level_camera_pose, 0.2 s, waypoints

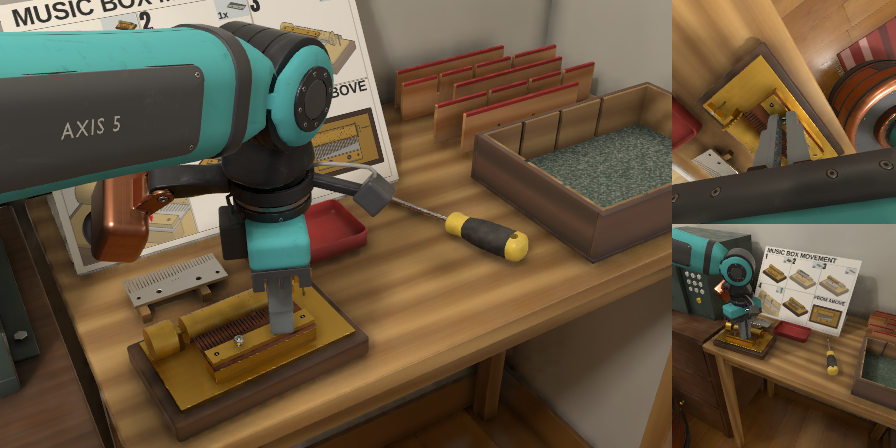R -58 455 522, 0 100 1, 15 1 -99, 8. Camera 524, -1 56 83, 100 2 0
R486614381500600501515501401008

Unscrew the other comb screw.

R486614381499600500566501425022
